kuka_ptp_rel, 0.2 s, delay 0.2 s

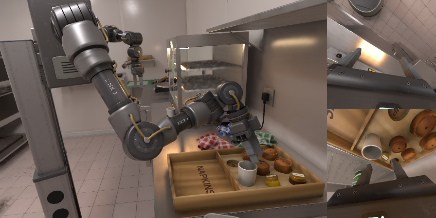R joints 12 29 -4 99 29 -100 31, 504 -533 117, 20 -41 -89, 86 52 -4, 56. L joints 97 51 -106 126 -79 -2 164, 416 325 225, 0 0 -100, 0 100 0, 110. Torso joints 945. Base. Camera 32 -913 456, 39 87 -30, 90 -43 -7

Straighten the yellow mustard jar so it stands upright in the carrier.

R: PTP_REL {A1 4.08, A2 -0.51, A3 -0.28, A4 -5.85, A5 -0.39, A6 -2.25, A7 1.01}
R: GRIP(49.6)
